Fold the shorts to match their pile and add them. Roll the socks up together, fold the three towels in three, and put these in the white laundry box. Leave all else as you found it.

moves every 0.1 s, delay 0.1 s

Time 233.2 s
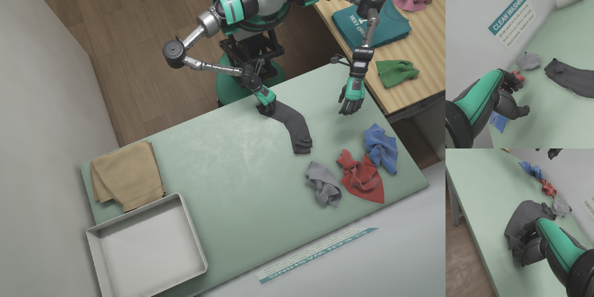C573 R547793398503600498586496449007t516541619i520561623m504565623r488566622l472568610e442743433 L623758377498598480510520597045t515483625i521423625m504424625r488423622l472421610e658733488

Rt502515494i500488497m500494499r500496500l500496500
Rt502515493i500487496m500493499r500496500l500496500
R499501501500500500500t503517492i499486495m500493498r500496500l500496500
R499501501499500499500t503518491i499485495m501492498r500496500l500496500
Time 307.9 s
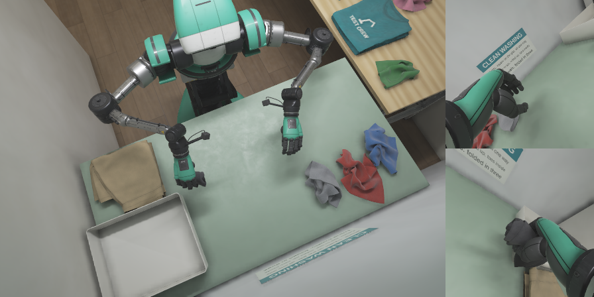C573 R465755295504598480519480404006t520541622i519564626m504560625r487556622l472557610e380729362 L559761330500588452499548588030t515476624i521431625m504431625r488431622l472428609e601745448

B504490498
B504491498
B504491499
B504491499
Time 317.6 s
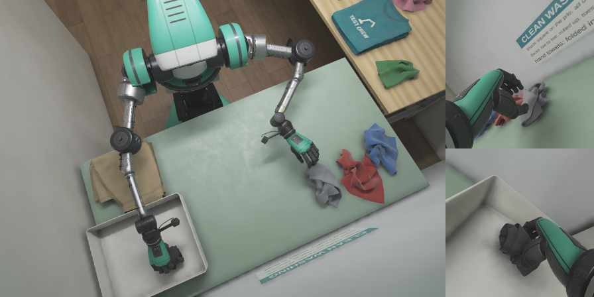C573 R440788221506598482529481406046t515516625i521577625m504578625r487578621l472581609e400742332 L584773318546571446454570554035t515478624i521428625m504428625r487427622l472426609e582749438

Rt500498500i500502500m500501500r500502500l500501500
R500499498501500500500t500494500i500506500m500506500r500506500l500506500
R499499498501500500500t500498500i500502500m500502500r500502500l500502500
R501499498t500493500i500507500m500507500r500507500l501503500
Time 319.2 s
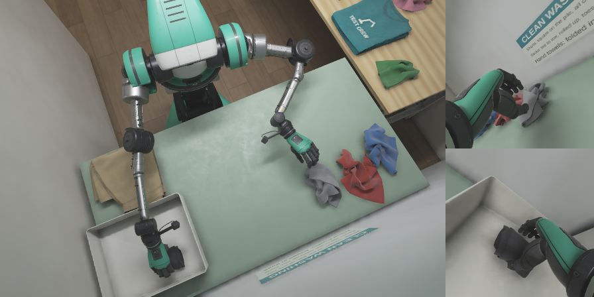C573 R440788221505599485529484406075t515502625i521592626m504592625r487593622l473593608e412742332 L584773318546571446454570554035t515478624i521428625m504428625r487427622l472426609e582749438

R500485500t500499500
R501474501 L500499501
R500469501l500501500
R500468502500500499500t500503500i500497500m500496500r500496500l500497501
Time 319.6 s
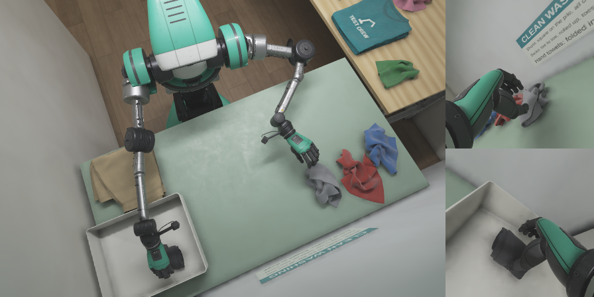C573 R440783221504599486530485406080t515499625i521594626m504594625r487595622l472595607e413738332 L584773318546571446454570554035t515478624i521428625m504428625r487427622l472426609e582749438

R501470505500499499500t500504500i500496500m500495500r500495500
R501470509500498500500t500504500i500496500
R500471514500497501500t500504500m500499500e472508499
R500470519500497500500t500499500i499500500
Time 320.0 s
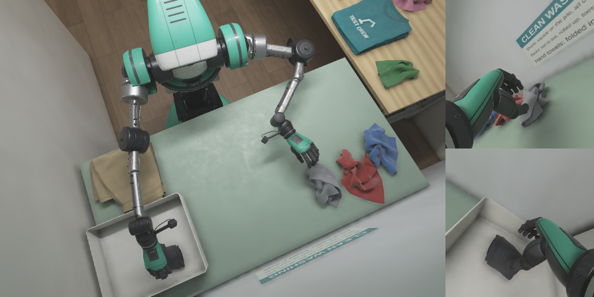C573 R441770222505599486530485406072t515503625i521590626m504590625r487590622l472592608e407739332 L584773318545571446454570555035t515478624i521428625m504428625r487427622l472426609e582749438

R501471525501497500500t500504500i500498500m500498500
R501474524t500513500i500493500m500496500
R500484515t500499500i500501500m500500499
R500495505t500496500i500502500m500502500l501499501
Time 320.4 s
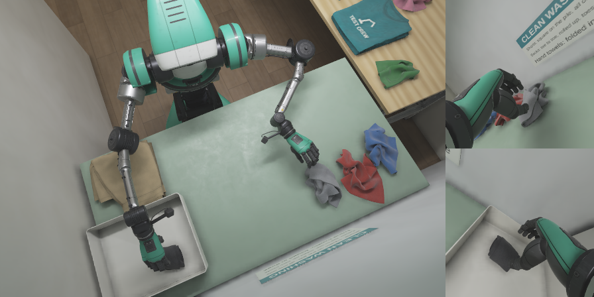C573 R441759229504599485533485407068t515505625i521589626m504589625r487590622l472592608e396742332 L584773318545571446454570554035t515478624i521428625m504428625r487427622l472426609e582749438

Rm500502500
Rl500499500
L501501500t500498500i499501500r500501500l500501500
L505505498t500494499i499503499m500502499
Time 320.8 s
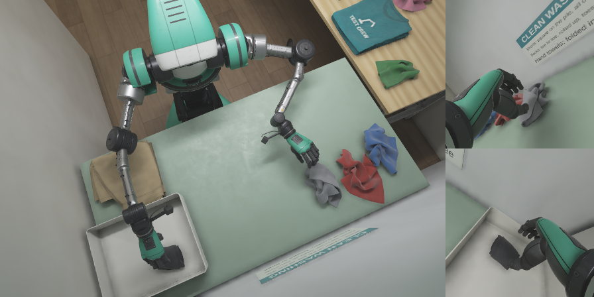C573 R441757232505599486534485407070t515505625i521589626m504589625r487590622l473589609e395742332 L584773318546571446454570555035t515478624i521428625m504428625r487427622l472426609e582749438

L509510496t500499500i500501500m500501500e500499498
L510513495
L510512495
L508513495
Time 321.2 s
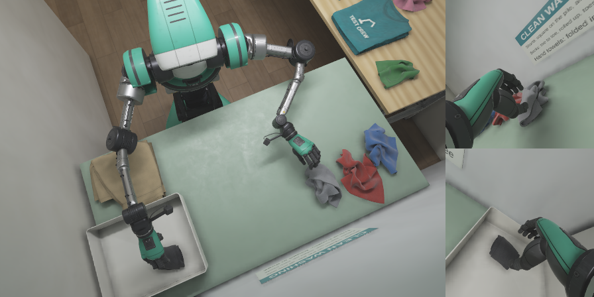C573 R441757232505599486534485407070t515504625i521589626m504589625r487590622l473588610e395741332 L587776316546571446454570554032t515476624i521429625m504429625r488428622l472427609e582749437

L508511494
L507512494
L506512493
L506511493
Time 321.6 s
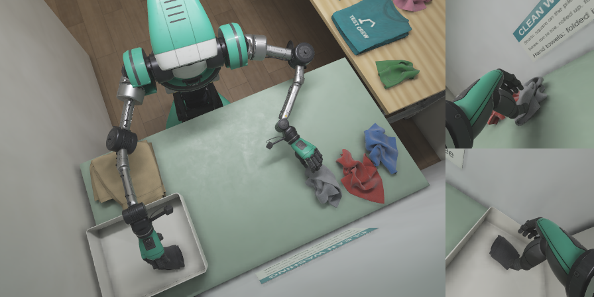C573 R441757232505599486534485407070t515504625i521589626m504589625r487590622l473588610e395741332 L590781314546571446454570555033t515477624i521429625m504429625r488428622l472427609e581752435

L506508493
L506504493
L507502492
L508500490
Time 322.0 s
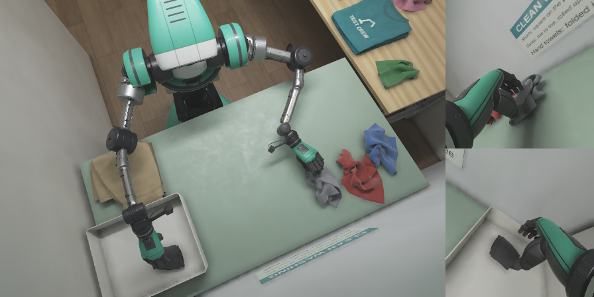C573 R441757232505599486534485407070t515504625i521589626m504589625r487590622l473588610e395741332 L592785311545571446454570555033t515477624i521429625m504429625r488428622l472427609e581754433

L507500491
L505499495
hold
hold
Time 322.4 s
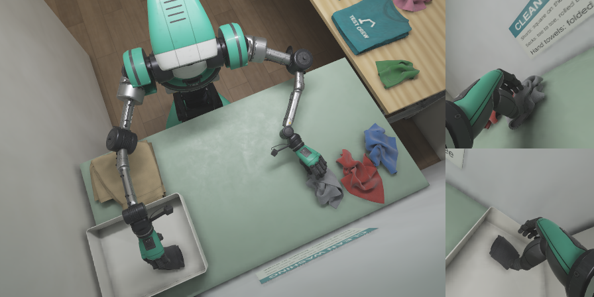C573 R441757232505599486534485407070t515504625i521589626m504589625r487590622l473588610e395741332 L595786308546571446454570555033t515477624i521429625m504429625r488428622l472427609e580755430

Lt500497500i500504500m500504500r500504500l501504500
Lt500491498i500505499m500502499r500506500l501506500
Lt502478494i499511497m501506498r500506500
Lt503470489i499515495m501508497r500505500l500504500
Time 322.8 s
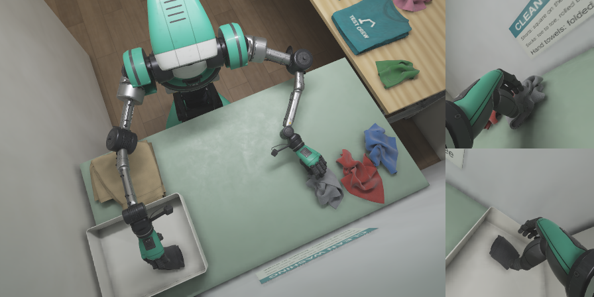C573 R440757232505599486534485407070t515504625i521589626m504589625r487590622l473588610e395741332 L596786308546571446454570554027t515474624i521432625m504431625r488432622l473430609e580755430

Lt503474490i499514496m500508498l500503500
Li500511497m500507499r500503500l500504500
Lt502485493i500512496m500505499r500504500l500504500
Lt502484492i500514496m500506499r500504500l500504500
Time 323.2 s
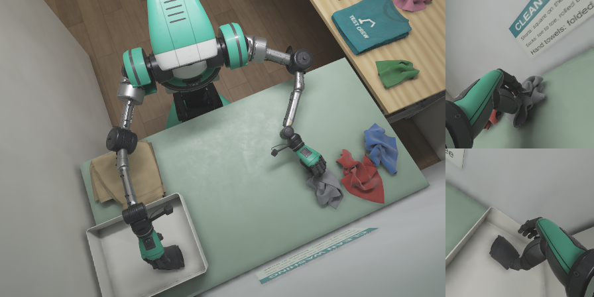C573 R440757232505599486534485407070t515504625i521589626m504589625r487590622l473588610e395741332 L596786308546571446454570554000t517455619i521440623m504439623r488437622l473436609e580755430

Lt502483491i499515495r500504500l500504500
Lt502482491m500506498r500503500
Lt502481490i499516494m501506498r500503500l500503500
hold
L500499500t502480490i500517494m501507498
L500498500r500501500l500501500
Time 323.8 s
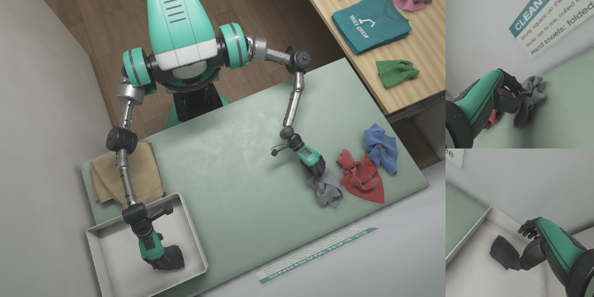C573 R441757232505599486534485407070t515504625i521589626m504589625r487590622l473588610e395741332 L596786308546571446454570554000t517455620i521441624m504441624r488443622l473441609e580755430

Li499517494r500502500l500501500
Lt501479489i498518493m500507497l500502500
L500498501t501478489m500507497r500502500
hold
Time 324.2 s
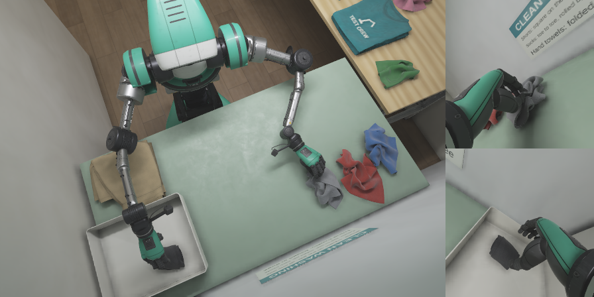C573 R441757232505599486534485407070t515504625i521589626m504589625r487590622l473588610e395741332 L596785308546571446454570554000t518455620i522441625m504443624r488445622l472443609e580755430

L500499500i498519492m500507497l500501500
Lt502478488m500508497r500501500l500501500
hold
Ll500501500
R502498504500499500500t500502500i500497500m500496500r500496500l499499500 L499496501i500520492
R507495513498497499500t500503500i500496500m500495500r500495500 L497484502501502501500t503477488
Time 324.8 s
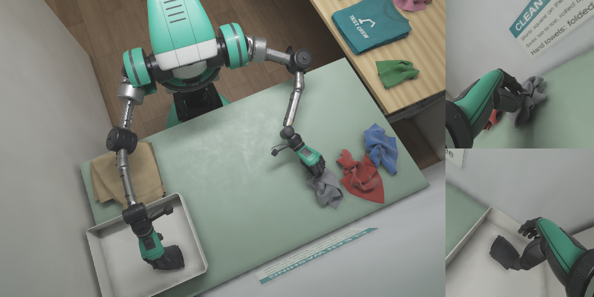C573 R441757232505599486534485407070t515504625i521589626m504589625r487590622l473588610e395741332 L596785308546571446454570554000t516454621i520440625m503443624r488447622l472445609e580755430

R511493522497495499500i500496500 L495472503501504501500
R513491527497495499500t500503500 L493466503501506501500m501508497r500501500
R513491528498495498500t500504500i500498500m500499500 L492467503502506501500i500521492
R513493527498494498500t500499500i500500499l500505498 L491468503502505502500l500501500
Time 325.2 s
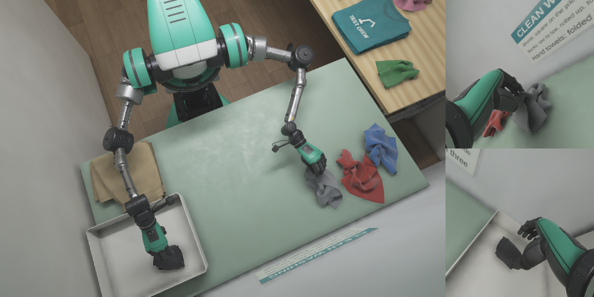C573 R444755237506598483538482409063t515507625i521585626m504585625r487585622l473583611e389746334 L594778308543572445456569557000t517454621i520440625m503443624r488447622l472445609e581751433

R512494526497494499500t500501500i500499500m500499500l500504498 L490467503502505502500t502476487
R511494525497495499500i500501500m500501500 L489466503502505501500m501507497r500501500l500501500
R511493525498494498500t500502499i500498500m500498500r500497500 L489467503502506501500l500501500
R510494524499494497500t500504500i500496500l499501499 L487467503502506501500i497521491
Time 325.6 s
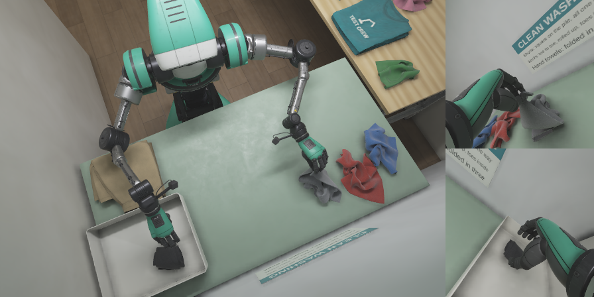C573 R449752249510597479545476414060t515509625i521584625m504584625r487585622l474584611e383750336 L590763309536575444459567563000t519455621i523441626m504446624r488448622l472446609e582747435

R509495523500493496500t499500500i500499500m500499500r500499500l499502499 L486466503501506501500e501488501
R508496522501493496500t500501500i500500501m500499500 L483465503501506500500
R507495522501493496500i500501500r501500500l499502498 L482465503501506500500
R507496522501493496500t500501500i500499500r500499500e489502505 L480466503502506501500
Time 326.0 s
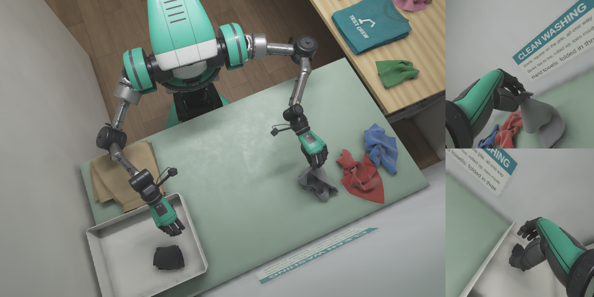C573 R453749258517596479551473418057t515511625i521582626m504583625r487583622l474582611e379753338 L584749310531576443464565567000t519455621i523441626m504447624r488448622l472447609e583742436

R507496522500493496500l500498499 L479466502502506501500
R507496521500493496500l499501499 L478465502502506501500
R507496521501493496500 L477465502501506501500
R507496520501493496500 L477466502501505501500
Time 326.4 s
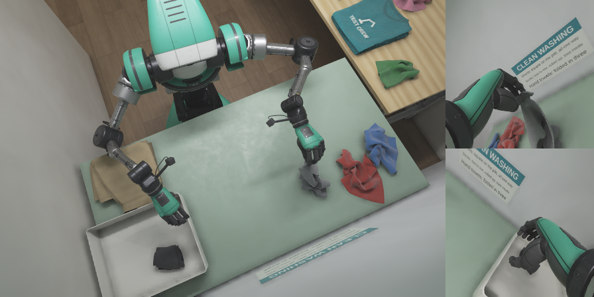C573 R456748266523595480556470423055t515512624i521582626m504582625r487582622l473582610e374754340 L576737311526578443469563571000t519455621i523441626m504447624r488449622l472447609e583740433

R508497520501493496500l500501500 L476467502501505500500
R508497520500493496500 L476467502502506500500t501475486
R509497520500493496500r500498500l500498500 L476467502502506501500e497489482
R510497519501493496500t500508500i500496500m500498500 L476468502501506501500e497488484
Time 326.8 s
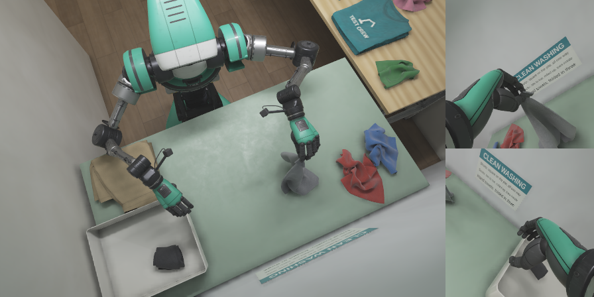C573 R459746275530594484562468428055t515512625i521582626m504582625r487582622l472584609e372756342 L566723312521579442474562574000t519455621i523441626m504447624r488449622l472447609e582738427

R511497519503492496500t500503500i500498500m500497500 L476469502501506500500
R511497519503492496500t500509499i500495500m500497500 L476470501501506500500r500501500
R512497519502493496500t500498500i501500500m500499500 L476470501501505500500
R512498518502493496500i500501500 L475469501501505500500
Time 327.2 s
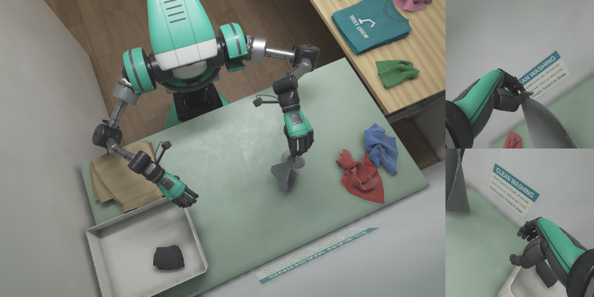C573 R464745284538592490568465435047t515517624i521579626m504579625r487580622l472582609e372758343 L554709312514580442481559578000t519455621i523441626m504447624r488449622l472447609e580733419

R513498518502493496500 L474469501501506501500
R513497518502493497500 L473470501501506501500
R513497518502493497500 L473472501501505500500
R514497518502493496500 L473472501501505500500
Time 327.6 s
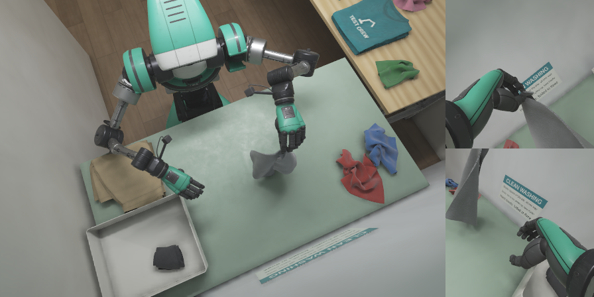C573 R470744291543590496572463441050t515515625i521579626m504579625r487580622l472582609e373760343 L544696312509582443486558580000t519455621i523441626m504448624r488449622l472447609e577728410

R512499515502493496500 L476475501501505500500
R507499509 L485485500
R502500503 L495495500
hold
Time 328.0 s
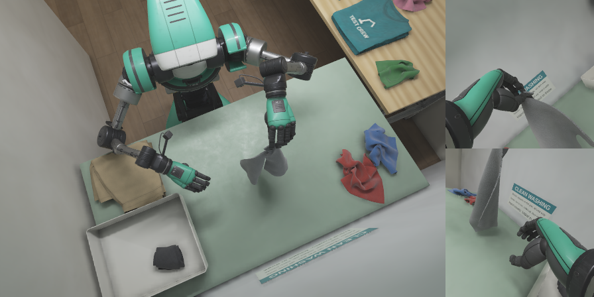C573 R474743297548588502575461447050t515514625i521579626m504579625r487580622l472582609e375762342 L534687312506582444492557582000t519455621i523441626m504448624r488449622l472447609e572722403

hold
hold
hold
hold
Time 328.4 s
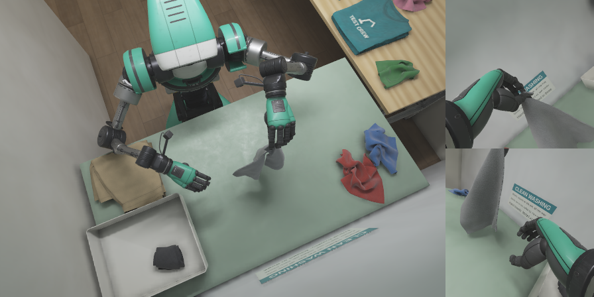C573 R475743298547588502575461447050t515514625i521579626m504579625r487580622l472582609e375762342 L534687312506582443492557582000t519455621i523441626m504448624r488449622l472447609e572722403

hold
hold
hold
hold
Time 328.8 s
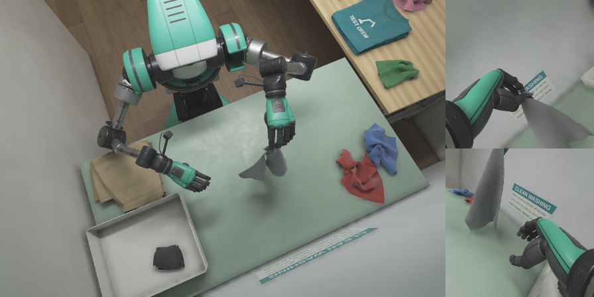C573 R475743298547588502575461447050t515514625i521579626m504579625r487580622l472582609e375762342 L534687312506582443492557582000t519455621i523441626m504448624r488449622l472447609e572722403

hold
hold
hold
hold
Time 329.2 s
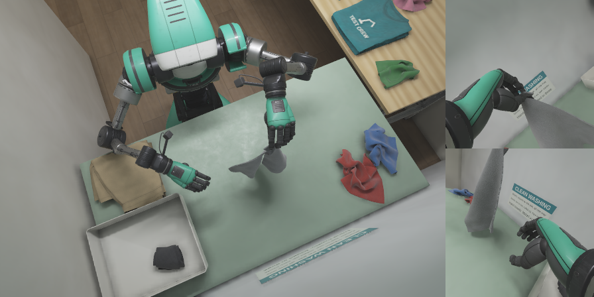C573 R475743298547588502575461447050t515514625i521579626m504579625r487580622l472582609e375762342 L534687312506582443492557582000t519455621i523441626m504448624r488449622l472447609e572722403

hold
hold
hold
hold
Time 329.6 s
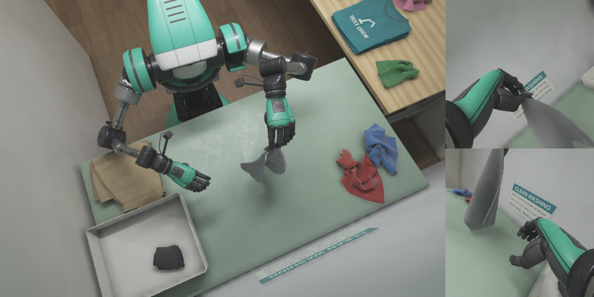C573 R475743298547588502575461447050t515514625i521579626m504579625r487580622l472582609e375762342 L534687312506582443492557582000t519455621i523441626m504448624r488449622l472447609e572722403

hold
hold
hold
hold
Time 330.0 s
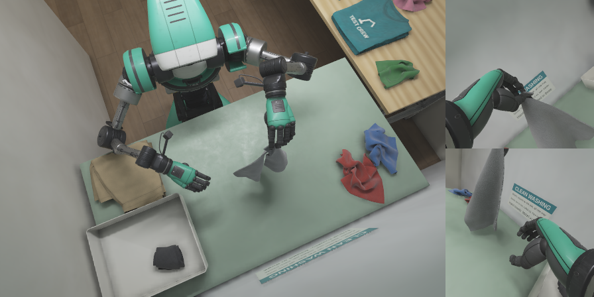C573 R475743298547588502575461447050t515514625i521579626m504579625r487580622l472582609e375762342 L534687312506582443492557582000t519455621i523441626m504448624r488449622l472447609e572722403

hold
hold
hold
hold
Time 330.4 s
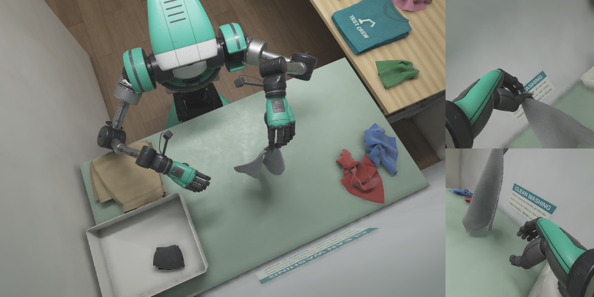C573 R475743298547588502575461447050t515514625i521579626m504579625r487580622l472582609e375762342 L534687312506582443492557582000t519455621i523441626m504448624r488449622l472447609e572722403

hold
hold
hold
hold
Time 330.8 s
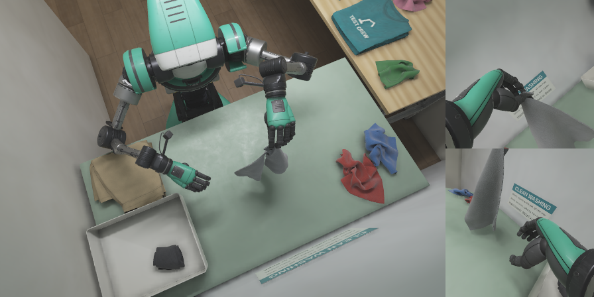C573 R475743298547588502575461447050t515514625i521579626m504579625r487580622l472582609e375762342 L534687312506582443492557582000t519455621i523441626m504448624r488449622l472447609e572722403

hold
hold
hold
hold
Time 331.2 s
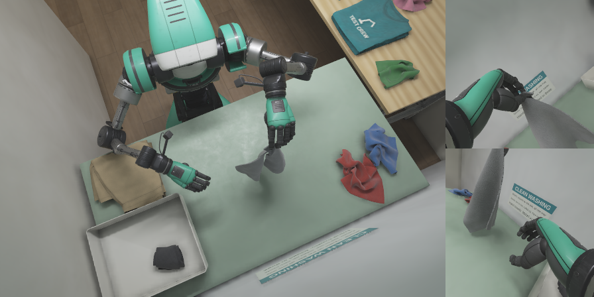C573 R475743298547588502575461447050t515514625i521579626m504579625r487580622l472582609e375762342 L534687312506582443492557582000t519455621i523441626m504448624r488449622l472447609e572722403

hold
hold
hold
hold
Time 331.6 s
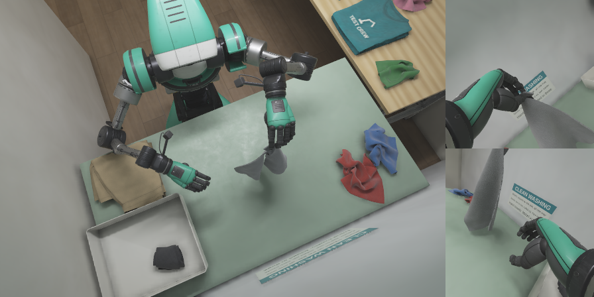C573 R475743298547588502575461447050t515514625i521579626m504579625r487580622l472582609e375762342 L534687312506582443492557582000t519455621i523441626m504448624r488449622l472447609e572722403

hold
hold
hold
hold
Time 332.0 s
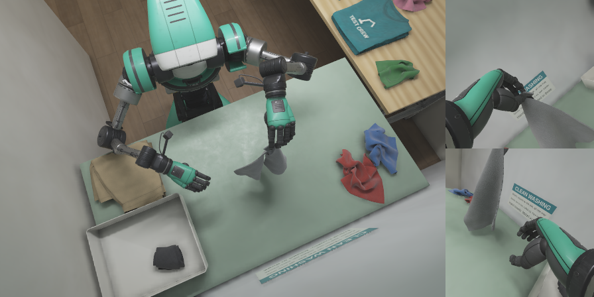C573 R475743298547588502575461447050t515514625i521579626m504579625r487580622l472582609e375762342 L534687312506582443492557582000t519455621i523441626m504448624r488449622l472447609e572722403

hold
hold
hold
hold
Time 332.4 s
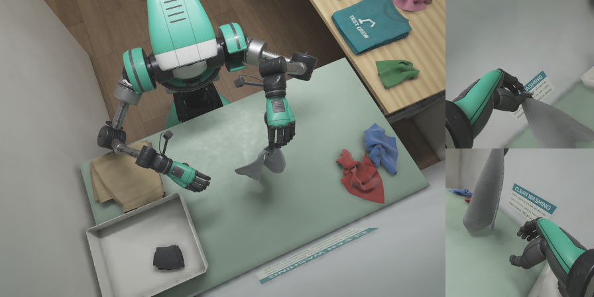C573 R475743298547588502575461447050t515514625i521579626m504579625r487580622l472582609e375762342 L534687312506582443492557582000t519455621i523441626m504448624r488449622l472447609e572722403

hold
hold
hold
hold
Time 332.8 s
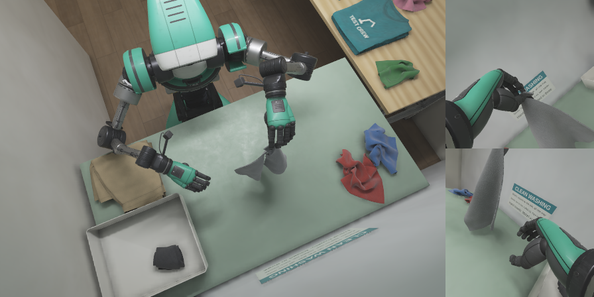C573 R475743298547588502575461447050t515514625i521579626m504579625r487580622l472582609e375762342 L534687312506582443492557582000t519455621i523441626m504448624r488449622l472447609e572722403

hold
hold
hold
hold
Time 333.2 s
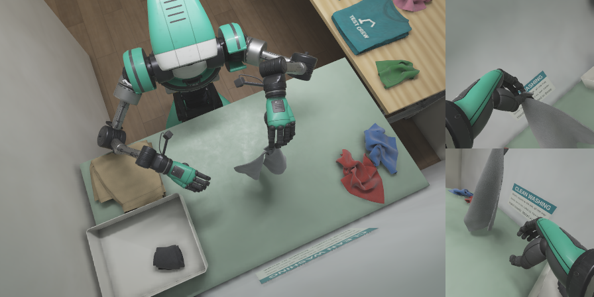C573 R475743298547588502575461447050t515514625i521579626m504579625r487580622l472582609e375762342 L534687312506582443492557582000t519455621i523441626m504448624r488449622l472447609e572722403

hold
hold
hold
hold
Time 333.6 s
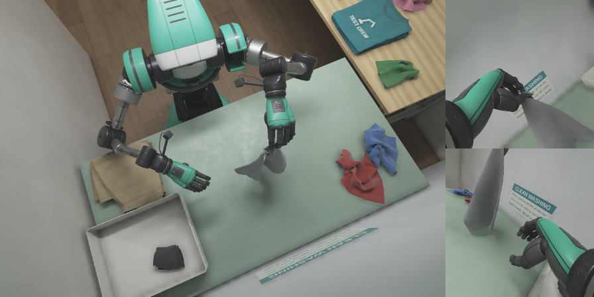C573 R475743298547588502575461447050t515514625i521579626m504579625r487580622l472582609e375762342 L534687312506582443492557582000t519455621i523441626m504448624r488449622l472447609e572722403

hold
hold
hold
hold
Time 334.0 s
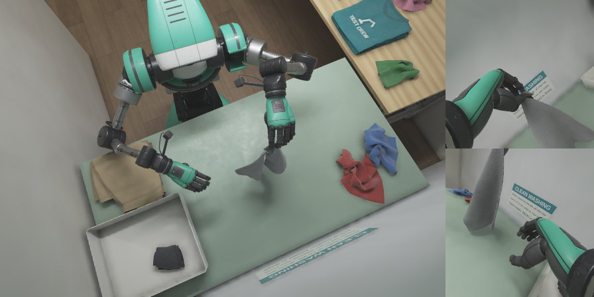C573 R475743298547588502575461447050t515514625i521579626m504579625r487580622l472582609e375762342 L534687312506582443492557582000t519455621i523441626m504448624r488449622l472447609e572722403

hold
hold
hold
hold
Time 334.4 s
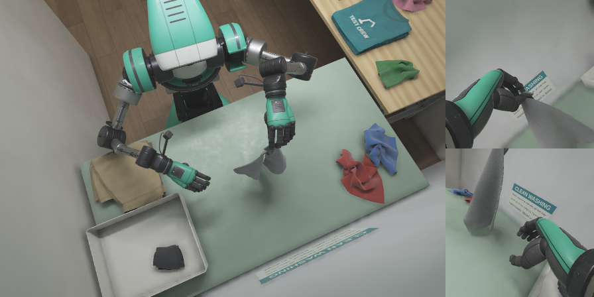C573 R475743298547588502575461447050t515514625i521579626m504579625r487580622l472582609e375762342 L534687312506582443492557582000t519455621i523441626m504448624r488449622l472447609e572722403

hold
hold
hold
hold
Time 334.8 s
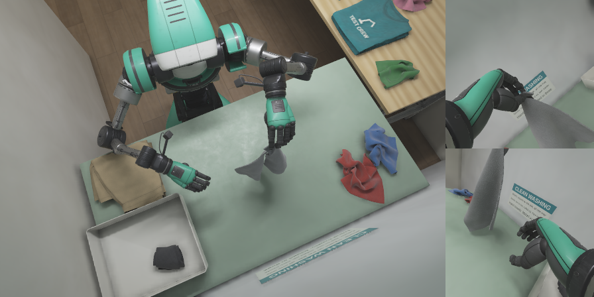C573 R475743298547588502575461447050t515514625i521579626m504579625r487580622l472582609e375762342 L534687312506582443492557582000t519455621i523441626m504448624r488449622l472447609e572722403

hold
R503500504502505500500
R506501507504510500500
R508501508505513500500
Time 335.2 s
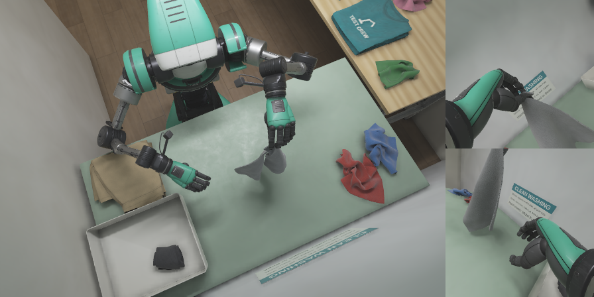C573 R475743298547588502574461444050t515514625i521579626m504579625r487580622l472582609e375762343 L534687312506582443492557582000t519455621i523441626m504448624r488449622l472447609e572722403

R508501508506513500500
R509502507506513500500
R509502507505513500500
R510502507505513500500
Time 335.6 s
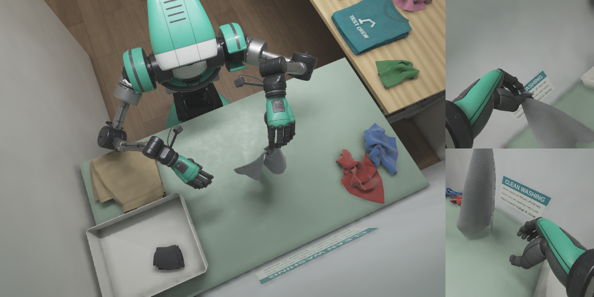C573 R478744301547588500562467429050t515514625i521579626m504579625r487580622l472582609e376761342 L534687312506582443492557582000t519455621i523441626m504448624r488449622l472447609e572722403

R510502507505513501500
R510503506505512501500
R510502506505512500500t500502500i500498500m500498500r500498500l500498500
R511503505505513499500t500505500i500497500
